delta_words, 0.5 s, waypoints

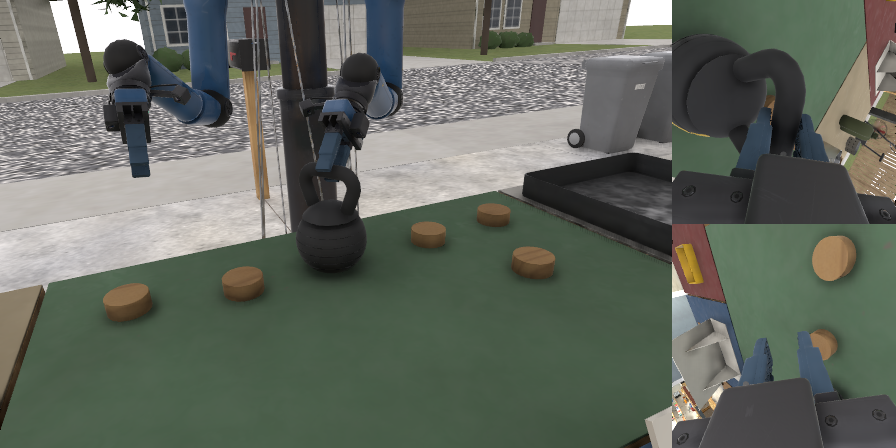R -339 197 735, 23 71 -67, -33 70 63, 28. L -22 235 783, -30 68 -67, -39 -73 -57, 26. Camera 424, -2 40 92, 100 4 0

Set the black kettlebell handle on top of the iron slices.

R up 1 away 1 tipaway 0 L up 1 away 1 cw 4 close 25
